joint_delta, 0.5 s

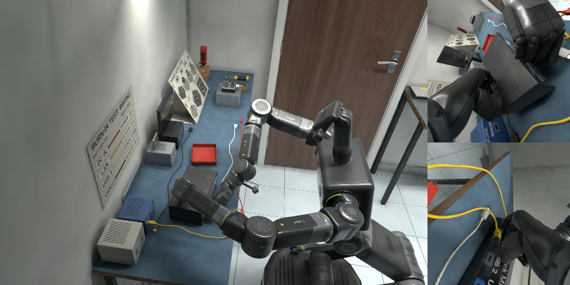R joints 116 14 -110 105 43 -44 17, 555 89 38, 71 -10 -70, 6 100 -7, 3, tips 22 34 107, 18 58 109, 6 45 62, -10 43 56, -22 42 51. L joints 114 31 -102 66 131 -58 -79, 661 114 83, 34 -5 -94, 11 99 -1, 11, tips 17 -28 106, 17 -66 108, 6 -44 74, -10 -40 66, -22 -39 59. Torso joints 151. Base. Camera 415 1005 1112, 11 -78 -62, -99 -15 2

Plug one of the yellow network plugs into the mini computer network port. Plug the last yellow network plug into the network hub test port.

R500501500502500499499497t500509496i501491496m500500500r500500500l500500500 L497499496501496503499502t500500500i499497503m500500500r500500500l500500500 B500500500
